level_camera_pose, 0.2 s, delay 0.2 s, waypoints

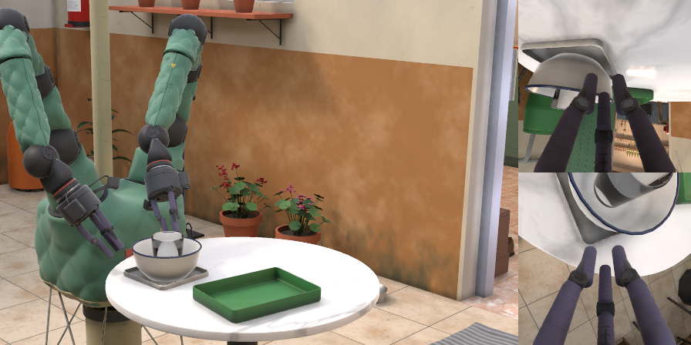R -307 576 1749, 64 77 -8, 68 -61 -41, 21. L -192 574 1875, 25 77 -59, 54 39 74, 20. Camera 645, 0 22 97, 100 -1 0
R423644687564577492568439459021 L452643719525577441554539574020

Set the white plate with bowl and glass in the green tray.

R425646687564577492568439458021 L452646717525577441554540575020
